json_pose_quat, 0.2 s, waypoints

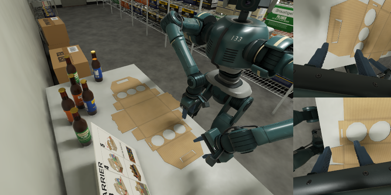R 365 93 891, -1 -1 -100, 98 19 -1, 52. L 469 284 914, 3 -50 -86, 1 -86 50, 60. Base. Camera 858 487 1507, -40 -65 -65, -86 51 1
{"right": {"position": [0.365, 0.093, 0.891], "rotation": [0.002, -0.635, -0.772, 0.006], "gripper": 0.052}, "left": {"position": [0.469, 0.284, 0.914], "rotation": [0.260, 0.966, 0.008, 0.011], "gripper": 0.060}, "base": [0.000, 0.000, 0.000]}

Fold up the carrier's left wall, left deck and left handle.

{"right": {"position": [0.366, 0.098, 0.851], "rotation": [0.001, -0.695, -0.719, 0.002]}}
